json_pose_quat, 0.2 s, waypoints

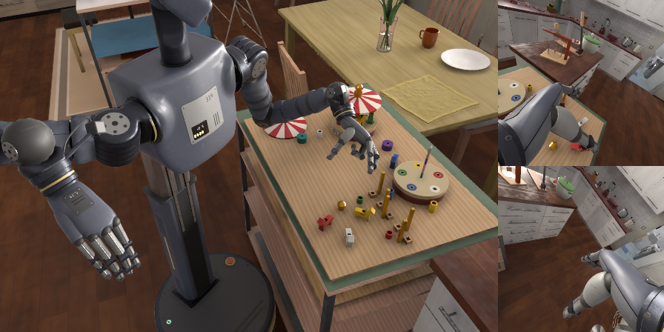R 304 -408 1329, 0 0 -100, 100 0 0, 96, tips 15 -12 123, 21 106 124, 4 106 125, -13 107 122, -28 104 102. L 418 263 1110, 17 -80 -57, -96 -27 8, 96, tips 15 12 123, 23 -106 124, 6 -106 125, -10 -40 66, -21 -39 60. Base. Camera 796 -569 1903, -51 54 -67, 76 65 -5
{"right": {"position": [0.304, -0.408, 1.329], "rotation": [0.000, -0.707, -0.707, 0.000], "gripper": 0.096, "thumb": [0.015, -0.012, 0.123], "index": [0.021, 0.106, 0.124], "middle": [0.004, 0.106, 0.125], "ring": [-0.013, 0.107, 0.122], "little": [-0.028, 0.104, 0.102]}, "left": {"position": [0.418, 0.263, 1.110], "rotation": [0.310, 0.716, -0.521, 0.346], "gripper": 0.096, "thumb": [0.015, 0.012, 0.123], "index": [0.023, -0.106, 0.124], "middle": [0.006, -0.106, 0.125], "ring": [-0.010, -0.040, 0.066], "little": [-0.021, -0.039, 0.060]}, "base": [0.000, 0.000, 0.000]}

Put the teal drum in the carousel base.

{"right": {"position": [0.304, -0.409, 1.329]}, "left": {"position": [0.391, 0.310, 1.090], "rotation": [0.262, 0.755, -0.510, 0.318], "middle": [0.005, -0.106, 0.125]}}
